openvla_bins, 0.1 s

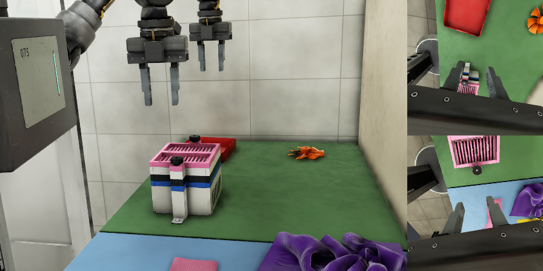R -83 -72 811, 4 96 27, 99 -2 -10, 42. L 24 -194 1155, 4 96 26, 96 3 -27, 42. Base. Camera 419, -5 -96 -27

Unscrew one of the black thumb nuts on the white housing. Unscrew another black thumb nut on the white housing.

129 131 130 130 164 138 90 126 134 123 130 169 139 98 128 128 128
